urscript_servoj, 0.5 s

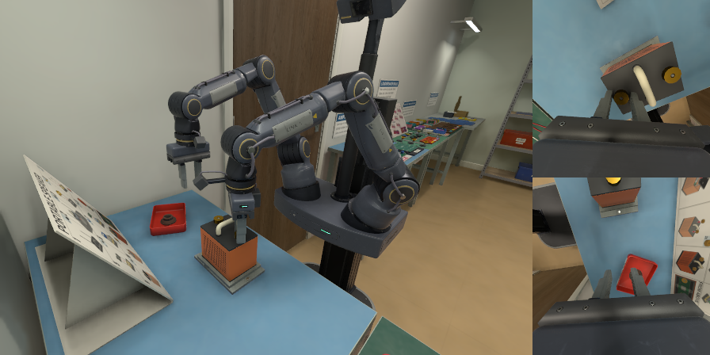R joints -14 29 -13 80 -14 73 101, 518 -231 177, 0 0 -100, 100 -7 0, 34. L joints -47 53 -38 71 11 71 162, 531 13 131, 0 0 -100, -54 -84 0, 32. Torso joints 447. Base. Camera 859 395 499, -67 -63 -40, -70 71 6
servoj([-0.2444, 0.5039, -0.2305, 1.3890, -0.2468, 1.2812, 1.7555]) # right
rq_move(177) # right
servoj([-0.8138, 0.9185, -0.6663, 1.2365, 0.1913, 1.2385, 2.8282]) # left
rq_move(180) # left
set_torso([0.447])
set_base([0.000, 0.000, 0.0000])

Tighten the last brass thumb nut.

servoj([-0.8120, 0.9187, -0.6662, 1.2357, 0.1913, 1.2411, 2.8290]) # left
rq_move(212) # left
